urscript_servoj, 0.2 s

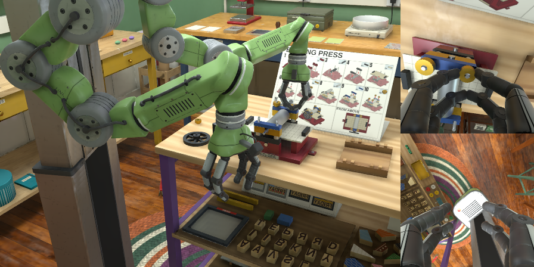R joints -3 -53 82 87 111 158 -115, 342 -192 196, 0 0 -100, -65 -76 0, 48, tips 18 -32 146, 18 32 147, -18 32 146, -18 -32 147. L joints 36 4 51 49 131 140 -96, 454 437 133, -2 -12 -99, 99 -14 0, 17, tips 19 16 146, 18 -17 146, -18 -5 141, -18 5 141. Torso joints 826. Base. Camera 479 -991 715, -22 87 -43, 97 22 -4
servoj([-0.0515, -0.9266, 1.4393, 1.5142, 1.9333, 2.7568, -2.0124]) # right
rq_move(159) # right
set_thumb([0.018, -0.032, 0.146]) # right
set_index([0.018, 0.032, 0.147]) # right
set_middle([-0.018, 0.032, 0.146]) # right
set_ring([-0.018, -0.032, 0.147]) # right
servoj([0.6234, 0.0673, 0.8949, 0.8473, 2.2882, 2.4484, -1.6821]) # left
rq_move(220) # left
set_thumb([0.019, 0.016, 0.146]) # left
set_index([0.018, -0.017, 0.146]) # left
set_middle([-0.018, -0.005, 0.141]) # left
set_ring([-0.018, 0.005, 0.141]) # left
set_torso([0.826])
set_base([0.000, 0.000, 0.0000])

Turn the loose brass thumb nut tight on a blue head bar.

servoj([-0.0508, -0.9280, 1.4386, 1.5165, 1.9339, 2.7564, -2.0126]) # right
rq_move(158) # right
servoj([0.6231, 0.0558, 0.9215, 0.8270, 2.2803, 2.4472, -1.7849]) # left
rq_move(250) # left
set_thumb([0.018, -0.011, 0.132]) # left
set_index([0.020, 0.021, 0.124]) # left
set_middle([-0.018, 0.019, 0.127]) # left
set_ring([-0.018, -0.019, 0.127]) # left
set_base([0.000, 0.000, -0.0001])
